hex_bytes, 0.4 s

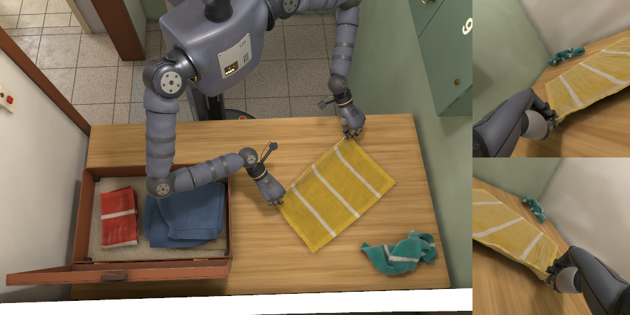R 131 1347 348, 20 97 -16, 63 -25 -73, 0, tips 14 45 124, 22 53 126, 3 50 126, -12 47 122, -28 49 109. L 420 1348 598, 6 96 -28, -63 25 73, 0, tips 16 -42 123, 22 -50 126, 4 -45 124, -13 -47 122, -28 -49 109. Base. Camera 1402, -2 94 35, 100 2 0

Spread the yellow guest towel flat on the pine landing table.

7F66FB8A581D807801FFF8008008008008008008008008008008008008008008007EE9098A47D87FA7F6FFF800800800800800800800800800800800800800800800800800800
